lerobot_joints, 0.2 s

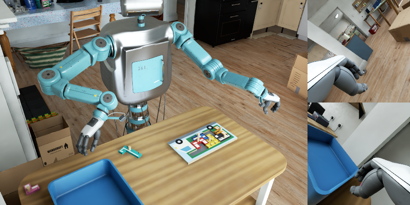R joints 63 73 -72 119 23 -104 110, 454 -486 944, 12 -30 -95, 37 -87 32, 25, tips 16 27 124, 21 67 125, 4 67 126. L joints 60 15 -16 50 -25 -89 66, 634 449 895, -6 22 -97, -33 -92 -19, 25, tips 15 -27 124, 22 -67 125, 4 -67 126. Torso joints 301. Base. Camera 1288 -710 1706, -71 46 -54, 54 84 0
{"right_j1.pos": 63.1, "right_j2.pos": 73.1, "right_j3.pos": -71.9, "right_j4.pos": 119.3, "right_j5.pos": 22.6, "right_j6.pos": -103.7, "right_j7.pos": 110.2, "right_grip.pos": 26, "right_thumb_x.pos": 15.5, "right_thumb_y.pos": 26.7, "right_thumb_z.pos": 124.3, "right_index_x.pos": 21.4, "right_index_y.pos": 66.9, "right_index_z.pos": 125.4, "right_middle_x.pos": 3.8, "right_middle_y.pos": 66.7, "right_middle_z.pos": 125.8, "left_j1.pos": 60.3, "left_j2.pos": 15.4, "left_j3.pos": -16.0, "left_j4.pos": 49.9, "left_j5.pos": -24.9, "left_j6.pos": -89.2, "left_j7.pos": 66.1, "left_grip.pos": 26, "left_thumb_x.pos": 15.4, "left_thumb_y.pos": -26.9, "left_thumb_z.pos": 124.5, "left_index_x.pos": 21.5, "left_index_y.pos": -66.9, "left_index_z.pos": 125.4, "left_middle_x.pos": 3.7, "left_middle_y.pos": -66.7, "left_middle_z.pos": 125.6, "t1.pos": 301.1, "forward.pos": 0.0, "left.pos": 0.0, "turn_left.pos": 0.0}

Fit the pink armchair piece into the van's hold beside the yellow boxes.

{"right_j1.pos": 61.5, "right_j2.pos": 77.4, "right_j3.pos": -70.3, "right_j4.pos": 114.0, "right_j5.pos": 24.5, "right_j6.pos": -100.2, "right_j7.pos": 110.3, "right_grip.pos": 27, "right_thumb_x.pos": 15.5, "right_thumb_y.pos": 26.3, "right_thumb_z.pos": 124.3, "right_index_x.pos": 21.4, "right_index_y.pos": 66.9, "right_index_z.pos": 125.4, "right_middle_x.pos": 3.9, "right_middle_y.pos": 66.8, "right_middle_z.pos": 125.7, "left_j1.pos": 60.3, "left_j2.pos": 15.4, "left_j3.pos": -16.0, "left_j4.pos": 49.7, "left_j5.pos": -25.0, "left_j6.pos": -89.2, "left_j7.pos": 66.2, "left_grip.pos": 26, "left_thumb_x.pos": 15.1, "left_thumb_y.pos": -26.6, "left_thumb_z.pos": 124.4, "left_index_x.pos": 21.5, "left_index_y.pos": -66.3, "left_index_z.pos": 125.3, "left_middle_x.pos": 3.7, "left_middle_y.pos": -66.2, "left_middle_z.pos": 125.6, "t1.pos": 301.1, "forward.pos": 0.0, "left.pos": 0.0, "turn_left.pos": 0.0}
